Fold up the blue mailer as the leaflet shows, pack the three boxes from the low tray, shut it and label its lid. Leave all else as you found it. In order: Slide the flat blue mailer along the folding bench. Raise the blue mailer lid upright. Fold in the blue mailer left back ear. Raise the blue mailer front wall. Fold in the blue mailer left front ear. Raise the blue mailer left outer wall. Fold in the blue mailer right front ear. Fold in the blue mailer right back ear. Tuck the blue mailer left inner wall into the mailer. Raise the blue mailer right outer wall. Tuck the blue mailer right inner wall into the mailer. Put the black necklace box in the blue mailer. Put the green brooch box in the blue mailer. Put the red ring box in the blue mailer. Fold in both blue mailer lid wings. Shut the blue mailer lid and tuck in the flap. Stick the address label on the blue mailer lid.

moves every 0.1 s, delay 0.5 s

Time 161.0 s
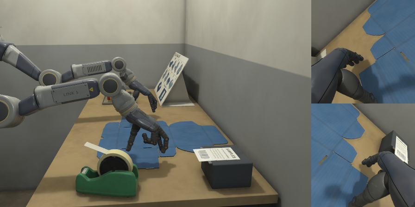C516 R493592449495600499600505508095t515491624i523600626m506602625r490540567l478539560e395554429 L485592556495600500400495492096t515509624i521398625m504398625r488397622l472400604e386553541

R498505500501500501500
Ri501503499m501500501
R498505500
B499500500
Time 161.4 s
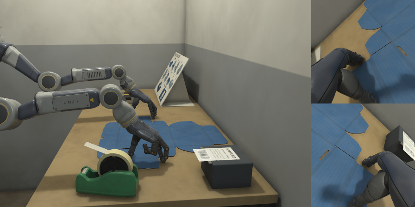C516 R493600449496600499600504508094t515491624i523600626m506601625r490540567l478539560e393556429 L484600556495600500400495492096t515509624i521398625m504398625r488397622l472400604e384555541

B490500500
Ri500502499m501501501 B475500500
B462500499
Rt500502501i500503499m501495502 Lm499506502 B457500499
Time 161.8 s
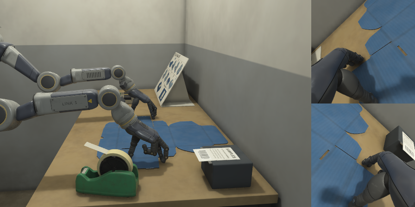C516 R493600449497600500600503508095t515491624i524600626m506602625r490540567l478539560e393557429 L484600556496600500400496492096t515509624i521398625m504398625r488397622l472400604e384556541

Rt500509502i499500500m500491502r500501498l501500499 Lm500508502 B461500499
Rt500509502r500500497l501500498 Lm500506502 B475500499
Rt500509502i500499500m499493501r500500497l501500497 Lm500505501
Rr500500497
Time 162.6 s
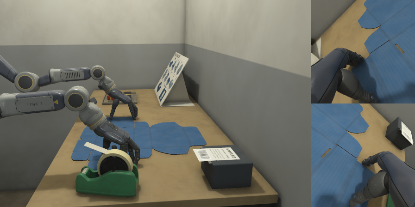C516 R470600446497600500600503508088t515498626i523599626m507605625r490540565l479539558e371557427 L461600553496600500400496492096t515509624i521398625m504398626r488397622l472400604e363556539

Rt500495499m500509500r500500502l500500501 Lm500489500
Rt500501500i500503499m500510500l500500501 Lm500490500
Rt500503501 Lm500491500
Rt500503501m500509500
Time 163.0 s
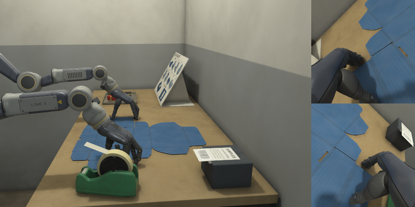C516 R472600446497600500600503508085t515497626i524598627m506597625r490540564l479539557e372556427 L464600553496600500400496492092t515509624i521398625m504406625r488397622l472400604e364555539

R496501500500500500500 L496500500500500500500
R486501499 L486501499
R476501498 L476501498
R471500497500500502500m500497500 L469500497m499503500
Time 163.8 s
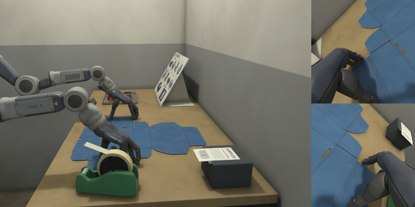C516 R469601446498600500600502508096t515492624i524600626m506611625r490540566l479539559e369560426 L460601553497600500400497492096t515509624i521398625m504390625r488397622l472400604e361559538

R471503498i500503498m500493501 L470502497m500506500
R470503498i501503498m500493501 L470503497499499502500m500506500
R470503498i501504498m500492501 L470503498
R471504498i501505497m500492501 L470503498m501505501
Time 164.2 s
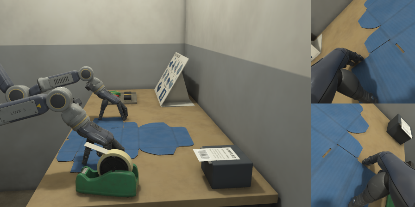C516 R456600445498600500600502508096t515491624i523601626m506608625r490540566l479539559e360569424 L448601552497600500400497492096t515509624i521398625m504393625r488397622l472400604e351569536

R471504498500500503500i501506497 L470503498
R471504498i501507496m500493501 L471504498i500501500
R475504498500499503500i501508496 L475504498
R486504499i500502499m500492502 L485504499m500505502
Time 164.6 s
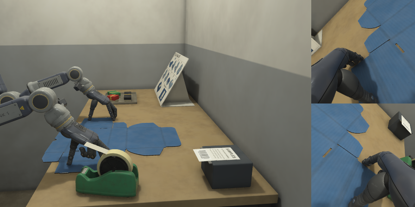C516 R444600444498600500600502508096t515491624i523601626m506605625r490540566l479539559e350575423 L435601551497600500400497491096t515509624i521397625m503397624r488397622l472400604e342576534

Ri500499500
Ri500498501
R497505500 Li500496498
Ri500502499m500493501 L497505500500500503500i500495498
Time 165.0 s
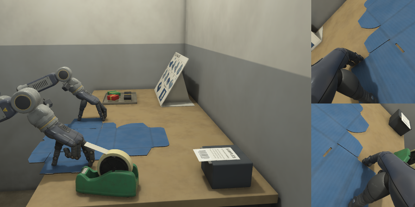C516 R433600443498600500600502508096t515491624i524604625m506604624r490540566l479539559e341580423 L424601550497600500400497491096t515509624i521399626m504397625r488397622l472400604e332581534

R498497501t500505500i500494499 L499497500t500491500i500494498m500510500r500508500l500507504
R502482501i500496500m500494500 L502482500t500488500m500512500r500512500
R502473509500499502500t500505500i500495500m500496500 L507472501497499502500t500492500m500504500r500505500l500503502
R494475524500497501500t500501500i500499500m500500499 L511471501491498502500t500490501i500506501m500501500r500503500l501501500
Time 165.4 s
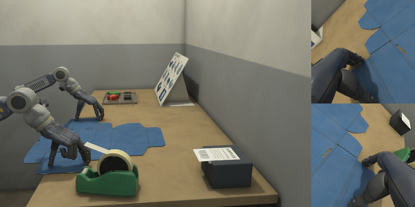C516 R432600443498600500600502509095t515492624i524601626m506603625r490540566l479539559e339581424 L422601550498600500400498491094t515509624i521402626m504397625r488397622l472400604e329582534

R486486537500496500500t500510502i499493501m500495500r500500499l500500499 L512480502487496502500t500499500i500499500m500502500r500503500l500501500
R481497544500495499500t500502500i500498500m500498500l501500500 L512490502485495502500i500506499
R478504547500494499500t500510501i500496501m500495501l500500499e493504507 L511497501483495502500r500502500
R478506548500494499500t500497499i500502499m500501500l500500501 L512499500483495502500i500506499
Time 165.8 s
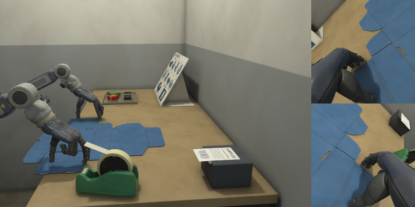C516 R432596444495600500599505509086t515496624i524597625m506597626r490540566l479539559e341580423 L423596550495600499401495491080t515499625i521400626m504407625r488406622l472406608e332581534

R479507547500494499500 L512499500483495502500t501482500i500501501m500506500
R479507547501494499500r500500501 L512500501483495502500t500499500i500501500m500501500
R480506544501494499500 L511500501483495502500t500492500i500505500m500502500
R482504537501495499500 L511500500484495502500t499509500i501501499m500497500l501502501
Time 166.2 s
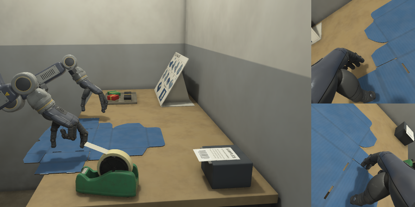C516 R426591461496600499599504516076t515502625i524593626m506594625r490540566l479539559e344580426 L429589549492597478401489487074t515496625i521406627m504409625r488409622l472407608e343575535

R487503525500497499500 L511500499484495502500
R494502511500498500500 L511500499483495502500l501501501
L511500500483495502500l500499500
L512500500484495502500
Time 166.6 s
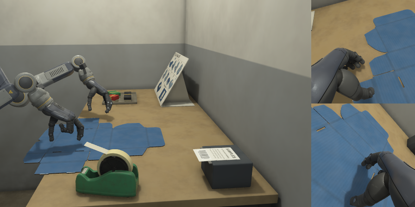C516 R417595482497600499597503525080t515500625i523594625m506594625r490540566l479539560e341581430 L434589549491588453403481483064t516489625i520409626m504412626r488409622l472408608e350570537

L511500500484494502500
L511500499483495502500
R499499499 L511500499483495502500
L511501498484495503500
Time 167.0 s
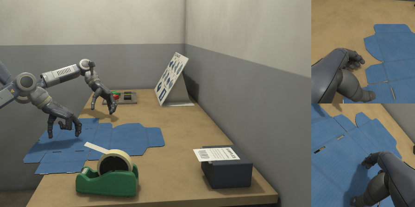C516 R413596491498600499595502530080t515499625i523595625m506595625r490540566l479539560e341581433 L440588548493572431405473482071t515496625i521410626m504410625r488409622l473409608e355566539

L510501498484495503500
L511500498484494502500
L510501499485495502500
L508500499487496502500
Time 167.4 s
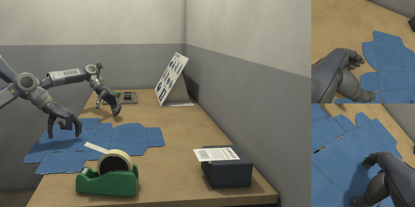C516 R413596491498600499595502530080t515499625i523595625m506595625r490540566l479539560e341581433 L445588547497551414408465483072t515496625i521410626m504409625r488409622l473408608e359562542

L505500498491497501500
hold
L499499499
L499499499500500500500
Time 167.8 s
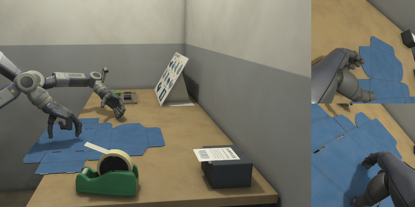C516 R413596491498600499595502530080t515499625i523595625m506595625r490540566l479539560e341581433 L451588546502528404411457486072t515496625i521410626m504409625r488409622l473408608e362557547

hold
hold
hold
hold
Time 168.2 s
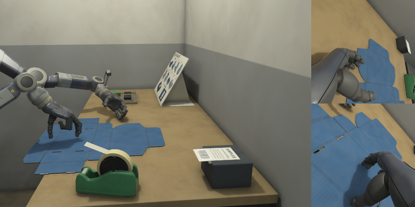C516 R413596491498600499595502530080t515499625i523595625m506595625r490540566l479539560e341581433 L453587546505517402412455488072t515496625i521410626m504409625r488409622l473408608e363555550

R500499499
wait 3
R498505499 L496497498500499500500
R497511499 L494496497
R497512498 L495497497
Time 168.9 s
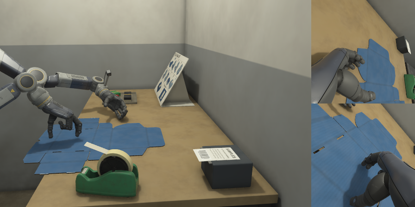C516 R413596491498600499595502530080t515499625i523595625m506595625r490540566l479539560e341581433 L453587546505517402412455488072t515496625i521410626m504409625r488409622l473408608e363554551

R497511498500500499500
R498507499501500496500
R496505499501500493500
R495505499501500489500
R495505499501500486500
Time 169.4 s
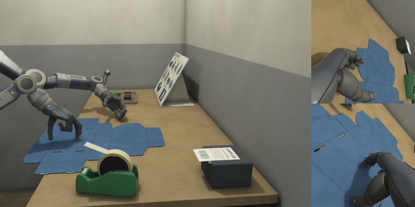C516 R413598491498600499595502530080t515499625i523595625m506595625r490540566l479539560e340582433 L452587545506517402412454487072t515496625i521410626m504409625r488409622l473408608e362556548

R495505498501500486500
R495505498501501486500
R495505499501501487500m500501501
R496505499501500490500 L500499497
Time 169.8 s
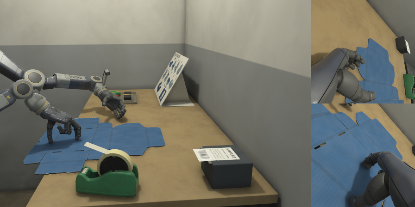C516 R412600490505600501595495530080t515499624i523595625m506594625r490540566l479539560e334583432 L452586545506517402412454487072t515496625i521410626m504409625r488409622l473408608e362556548

L500499487
R499505499500500499500 L501500475
L503500467
L503499465e497505475
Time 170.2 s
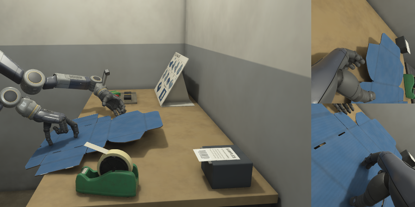C516 R411600490527596502592474529080t515499624i523595625m507594625r490540566l479539560e321586431 L452586545506517402412454487072t515496625i521410626m504409625r488409622l473408608e362556548

L502499467
L502499472
R501504500499500504500 L501500483
R502504500499500509500t500498499
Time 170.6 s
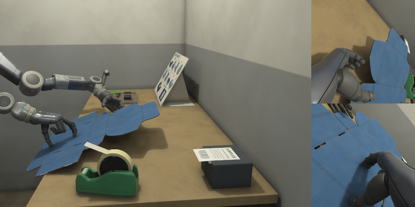C516 R411600490536593503589465529080t515500625i523595625m506595625r490540566l479539560e314587430 L452587539506517402412454487072t515496625i521410626m504409625r488409622l473408608e361558544

R503505500499500513500 Li499500500
R504505499499500515500
R503505499498500517500 L499499500498500500500
R503506499498500517500 L499499500496500501500
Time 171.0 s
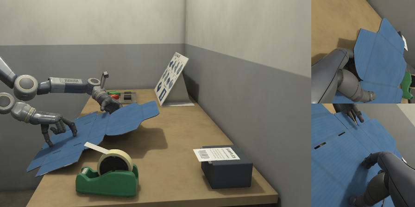C516 R411600490536593503589465529080t515500625i523595625m506595625r490540566l479539560e314587430 L454586525506517402412454487072t515496625i521410626m504409625r488409622l473408608e360560534

R503505500498500517500t500501501m500500501 L499499501495499501500
R502505500497500518500m500501501 L498499501496499501500i501502500
R500504500496500516500e532488503 L498500500498500500500
R499504500497500513500
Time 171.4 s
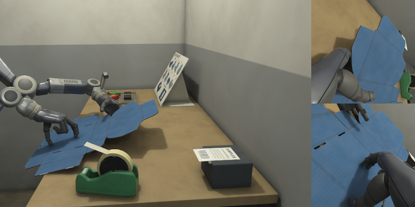C516 R412600490521598502593479529081t515498624i523595625m506594625r490540566l479539560e325586431 L454587524506517402412454487072t515496625i520409626m504409625r488409622l473408608e359561533

R498505499498500509500m500502502 L499498499500500500500i502502500
hold
Ri500499501m500503502
hold
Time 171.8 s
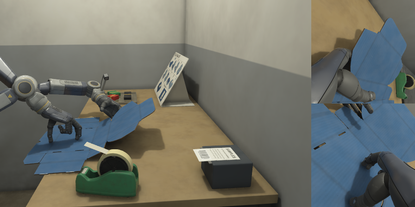C516 R413600490499600499595501530080t515499624i523595625m506593624r490540566l479539560e339582433 L453587524506510401413451490072t515496625i520408625m504409625r488409622l473408608e359561534

L500499500i501502500
R497509499
R496510499m500503502 Li501502500
R496511499
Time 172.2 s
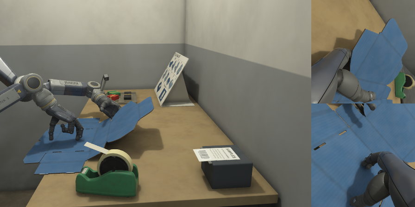C516 R413599490490599497595511530080t515499625i523595625m506593625r490540566l479539560e345579433 L453587524506509401413451490072t515496625i521409625m504409625r488409622l473408608e359561534

Rm500504502
hold
Ri501500499m501505502 Lt500500499i500502500
hold
hold
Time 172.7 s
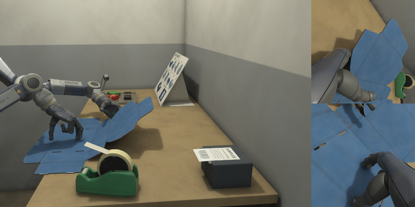C516 R413599490490599497595510530079t515499625i523594626m506593625r490540566l479539560e345579433 L453587524506509401413451490072t515496625i521410625m504409625r488409622l473408608e360561534

Rm501506502 L497494499502502494500
R496512499 L494489499503504489500
L491488500504505486500
Rm501507502 L490488500504505484500
L489488500505506483500
Rm501508502 L487488500506506484500i501502501
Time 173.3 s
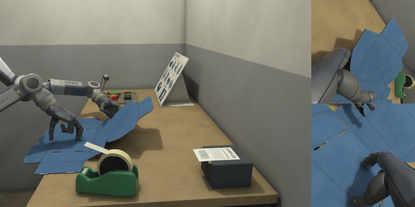C516 R413599490491600497595510529079t515499625i524594625m506593625r490540566l479539560e345579433 L453587524506509401413451490072t515496624i521410625m504409625r488409622l473408608e360561534

L484487500509507486500
L481486500511508488500
Rm500509502 L479486499514507491500
L478487499515507494500
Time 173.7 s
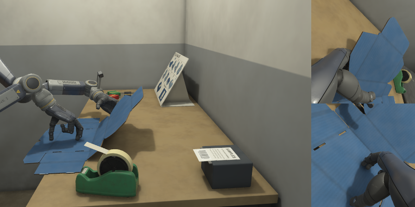C516 R413599490491600497595509529079t515499625i524594625m506593625r490540566l479539560e345580433 L450582524502513401405470494072t515496624i521410625m504409625r488409622l473408608e358563533

L479490499514506495500i500501500
Rm501510501 L485494499511505496500
L502501500503501501500
L520508501496497507500
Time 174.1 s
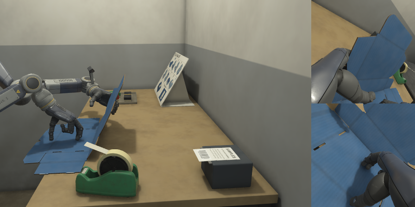C516 R413599490491600497595509529079t515499625i524594625m506593625r490540566l479539560e345580433 L443577525496526404400492502071t515496624i521410626m504409625r488409622l473408608e355565532

R497512499 L529515503494494511500
L532518506495492513500
L528520510499491514500
R496513499m501510502 L521521515504491513500
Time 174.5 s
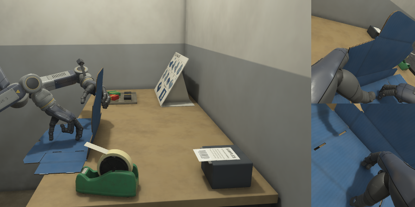C516 R413599490491600497595509529079t515499625i524594625m506593625r490540566l479539560e345580433 L434573525491546412400498510072t515496624i521409626m504409625r488409622l473408608e352568530

L514518526509493509500i500500499
L508512535514497504500
Rm501510502 L502506538516501500500i500499500
L499502535517503498500
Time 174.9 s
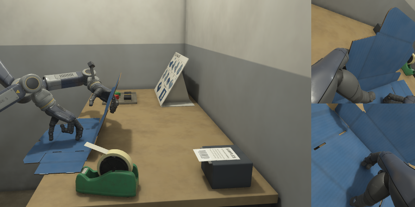C516 R413599490491600497595509529079t515499625i524594625m506594625r490540566l479539560e345580433 L445578526491539408401484503071t515496624i521411626m504409625r488409622l473408608e358562534

Rm501511502 L498496521517503497500
L497492507518503497500e498503490
L495490500518503497500
Rm501511501 L495489499517502497500
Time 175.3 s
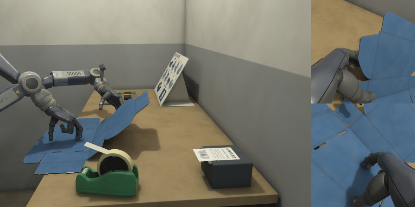C516 R413599490492600497595509529080t515499625i524594625m506594625r490540566l479539560e344580433 L451586537493549413405472492071t515496624i521411625m504409625r488409622l473408608e363557542

R497513499 L496490500517502497500
Rm500511501 L496491500517502497500
L496490500517502497500
L496490499517503498500
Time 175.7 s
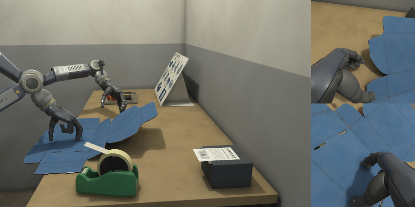C516 R413599490492600497595509529080t515499625i524594625m506594625r490540566l479539560e344580433 L450586548492570429403478489072t515496624i521410626m504409625r488409622l473408608e363556544

L496490499517503498500
L495491499517502497500
L495492500517502497500
Rm501512502 L496491500516503497500
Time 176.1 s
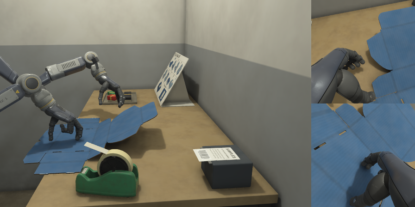C516 R413599490492600497595509529080t515499625i524594625m506594625r490540566l479539560e344580433 L448581549494587451402486487072t515496624i521410626m504409625r488409622l473408608e361559539

L497492500514502498500
L497494500512501499500
Rm501512501 L498497500507501499500
L500500500
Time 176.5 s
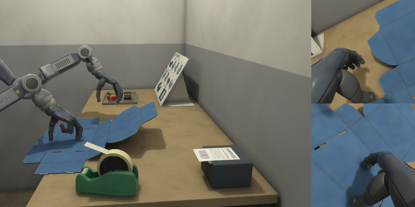C516 R413599490492600497595509529080t515499625i524594625m506594625r490540566l479539560e344580433 L446577550497597476401494488072t515496624i521410626m504409625r488409622l473408608e358562537

hold
hold
hold
hold
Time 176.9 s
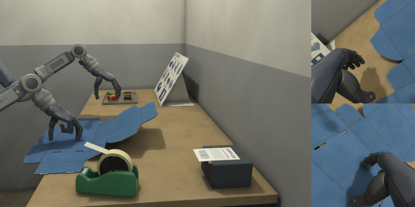C516 R413599490492600497595509529080t515499625i524594625m506594625r490540566l479539560e344580433 L444574551500600498401500490072t515496624i521410626m504409625r488409622l473408608e356564535

L501501500
Rm500513501 L502502500
hold
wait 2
Li500499500
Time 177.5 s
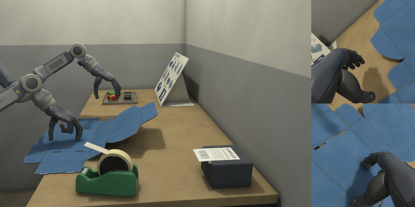C516 R413599490492600497595509529080t515499625i524594625m506594625r490540566l479539560e344580433 L444574551500600500400500491072t515496624i521410626m504409625r488409622l473408608e356565535

Rm501513500 Lt500504501i500495501m500498500r500506499l500501500
Lt500509500i501490500m500493500r500528492l502516503
Lt500513499i502487499m501488500r502547469l506543492
Lt501512498i502490498m502487500r502542454l507552468
Lr502521456l503534452
Ll501509461
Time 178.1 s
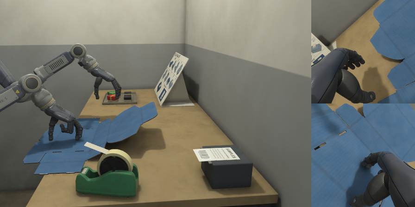C516 R413599490492600497595509529080t515499625i524594625m506594625r490540566l479539560e344580433 L445574551500600500400500491072t515496624i521409626m504409625r488409622l473408608e356565535

Lt500501500l500499484
Lr500500497l500498496
Ll501500498
hold
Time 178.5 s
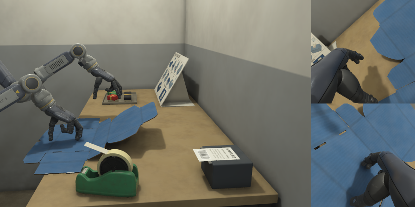C516 R413599490491600497595509529080t515499625i524594625m506595625r490540566l479539560e344580433 L445574551500600500400500491096t515510623i523395625m506396626r490459583l479460589e356565535

R497508499t500506500i499491501m500497502 L500502498500501501500t500488501i500510501m500506499l501500498
R498499499t500511500i499486501m500488501 L501506496500504502500t500483501i500516501m500511499
R499492499499497505500t500511500i500487501 L502509494500507503500t500485501m500512500l500500499
R502492498500491502500t500510500i500489500m500489500 L501509493500508504500t500487500i500512500m500513500
R504494497502486500500t500510500i500495500m500489500 L500508492500508504500t500487500i500512500m500513500
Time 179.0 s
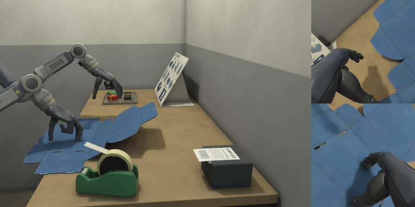C516 R413599490491600497595509529080t515499625i524594625m506595625r490540566l479539560e344580433 L445574551500600500400500491096t515512623i523394624m506394626r490460567l478461562e356565535

R505497496502484499500t500509500i500495500m500495500 L500509493500508503500t500487500i500512500m500512500
R507499496502483499500t500502500m500494500 L500508494500507502500t500495500i500510500m500512500
R508500496502482499500t500502500m500497500 L500505497t500497500i500505500m500506500
R508500496502482498500t500504499i500497499m500495499r500500499l500500499 Lt500498500i500503500m500505500
